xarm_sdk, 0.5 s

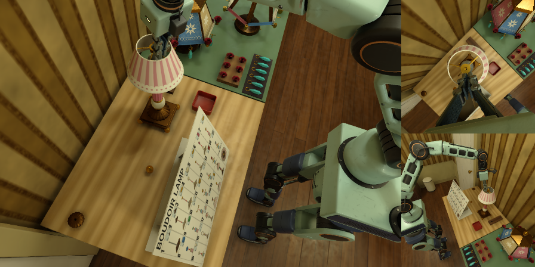R 652 -78 392, 17 -11 -98, -51 -86 1, 1. Base. Camera 457 373 929, 3 -43 -90, -95 -30 11
arm.set_servo_cartesian([651.7, -78.4, 392.1, 179.6, -11.5, -30.7])
arm.set_gripper_position(5)
base.move(0.0, 0.0, 0.0)

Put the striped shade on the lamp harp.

arm.set_servo_cartesian([651.2, -77.8, 386.2, 179.7, -11.5, -30.6])
arm.set_gripper_position(0)
